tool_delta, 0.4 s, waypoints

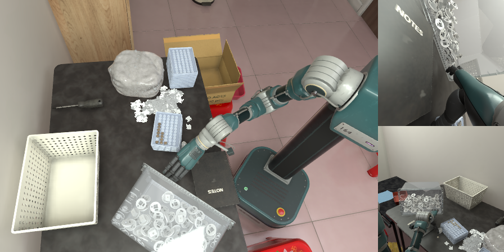R 48 942 367, -51 84 17, -42 -7 -90, 96, tips 15 -36 106, 21 130 107, 4 131 108, -12 130 104, -30 124 85. Camera 949, 9 87 49, 100 -10 0

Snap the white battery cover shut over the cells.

R497501499t500501501i500500500m500500500r500500500l499501499
